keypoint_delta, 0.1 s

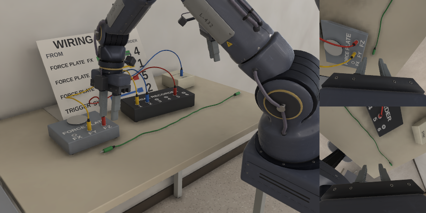R 189 283 1077, 22 97 3, -15 0 99, 34. L -147 378 809, -10 99 -12, 79 1 -61, 34. Base. Camera 488, 0 40 92, 100 1 0

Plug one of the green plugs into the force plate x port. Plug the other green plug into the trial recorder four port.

R511508513533492515521492512 L522504511473492475479493482
